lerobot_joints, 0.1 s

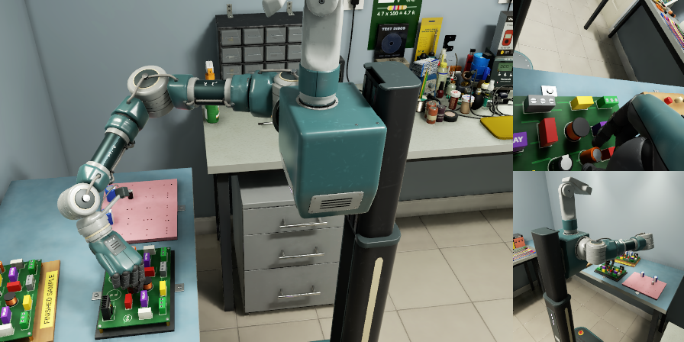R joints 88 23 -112 83 -49 63 85, 461 32 37, 2 3 -100, -74 67 0, 11, tips 15 28 124, 15 63 126, 7 45 63, -10 42 57, -22 41 51. Torso joints 667. Base. Camera 295 856 885, -12 -82 -56, -99 14 0
{"j1.pos": 88.0, "j2.pos": 22.6, "j3.pos": -111.9, "j4.pos": 83.4, "j5.pos": -48.7, "j6.pos": 62.8, "j7.pos": 84.6, "grip.pos": 11, "thumb_x.pos": 15.0, "thumb_y.pos": 28.4, "thumb_z.pos": 124.1, "index_x.pos": 15.1, "index_y.pos": 63.3, "index_z.pos": 125.6, "middle_x.pos": 6.5, "middle_y.pos": 45.0, "middle_z.pos": 63.2, "ring_x.pos": -9.8, "ring_y.pos": 41.6, "ring_z.pos": 56.9, "little_x.pos": -21.7, "little_y.pos": 41.4, "little_z.pos": 51.3, "t1.pos": 667.3, "forward.pos": 0.0, "left.pos": 0.0, "turn_left.pos": 0.0}

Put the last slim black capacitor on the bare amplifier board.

{"j1.pos": 88.0, "j2.pos": 22.7, "j3.pos": -111.8, "j4.pos": 83.5, "j5.pos": -48.6, "j6.pos": 62.8, "j7.pos": 84.6, "grip.pos": 12, "thumb_x.pos": 15.2, "thumb_y.pos": 28.0, "thumb_z.pos": 124.1, "index_x.pos": 14.6, "index_y.pos": 64.6, "index_z.pos": 125.5, "middle_x.pos": 6.5, "middle_y.pos": 44.0, "middle_z.pos": 70.2, "ring_x.pos": -9.8, "ring_y.pos": 40.6, "ring_z.pos": 60.3, "little_x.pos": -20.7, "little_y.pos": 39.4, "little_z.pos": 57.3, "t1.pos": 667.3, "forward.pos": -0.1, "left.pos": -0.1, "turn_left.pos": 0.0}
